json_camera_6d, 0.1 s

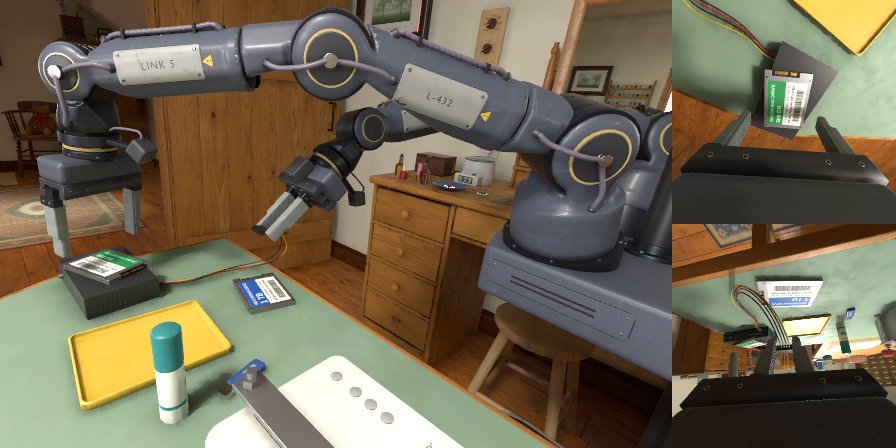R -101 7 545, -64 73 -22, 59 30 -75, 23. L -349 17 523, -15 92 36, -39 28 -88, 94. Camera 294, 7 -94 -33
{"right": {"position": [-0.101, 0.007, 0.545], "rotation": [0.483, 0.608, 0.630, 0.594, 0.301, -0.746], "gripper": 0.023}, "left": {"position": [-0.349, 0.017, 0.523], "rotation": [0.907, 0.275, -0.320, -0.393, 0.278, -0.876], "gripper": 0.094}}

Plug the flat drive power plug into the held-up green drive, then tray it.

{"right": {"position": [-0.101, 0.007, 0.545], "rotation": [0.482, 0.608, 0.631, 0.595, 0.302, -0.745], "gripper": 0.000}, "left": {"position": [-0.353, 0.040, 0.531], "rotation": [0.905, 0.267, -0.331, -0.400, 0.273, -0.875], "gripper": 0.094}}
